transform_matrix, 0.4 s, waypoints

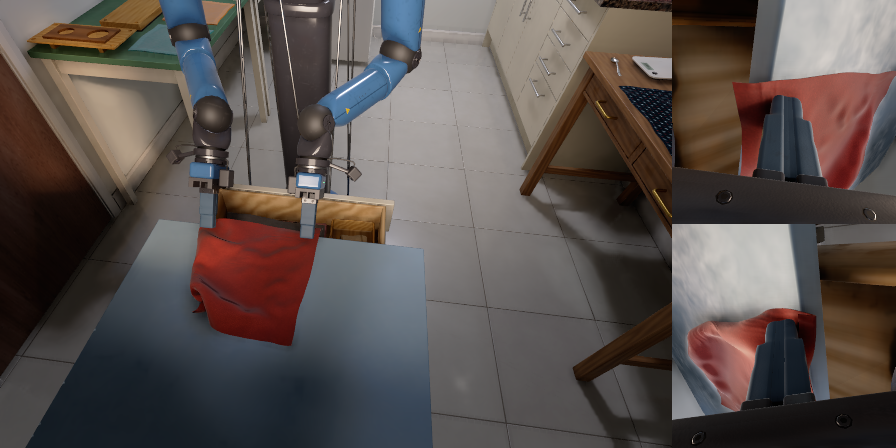R 422 -114 135, 68 1 -73, -73 -1 -68, 0. L 421 100 135, 67 1 -74, 74 0 67, 0. Base. Camera 892 199 727, -65 -5 -76, -11 99 3
right matrix: 0.010 -0.734 0.679 0.422 -1.000 -0.009 0.006 -0.114 0.002 -0.679 -0.734 0.135; gripper: 0.000
left matrix: -0.005 0.739 0.674 0.421 1.000 0.002 0.005 0.100 0.003 0.674 -0.739 0.135; gripper: 0.000
base: 0.000 0.000 0.000

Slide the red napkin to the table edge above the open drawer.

right matrix: 0.002 -0.749 0.662 0.417 -1.000 -0.002 0.001 -0.115 0.001 -0.662 -0.749 0.136; gripper: 0.001
left matrix: -0.005 0.747 0.665 0.420 1.000 0.007 0.000 0.101 -0.005 0.665 -0.747 0.144
